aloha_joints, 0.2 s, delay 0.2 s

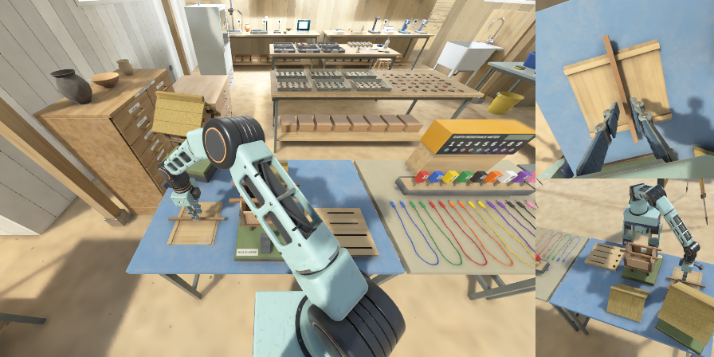R joints -36 58 21 76 -24 50 -27, 429 450 38, 0 0 -100, 100 -1 0, 27. Torso joints 409. Base. Head 0 47. Camera 0 135 721, 69 0 -73, 0 -100 0
[-0.625, 1.021, 0.367, 1.326, -0.417, 0.865, -0.463, 0.19, 0.409, 0.000, 0.000, 0.000, 0.001, 0.816]

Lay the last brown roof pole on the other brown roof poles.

[-0.622, 1.047, 0.362, 1.334, -0.425, 0.825, -0.469, 0.19, 0.409, 0.000, 0.000, 0.000, 0.000, 0.816]
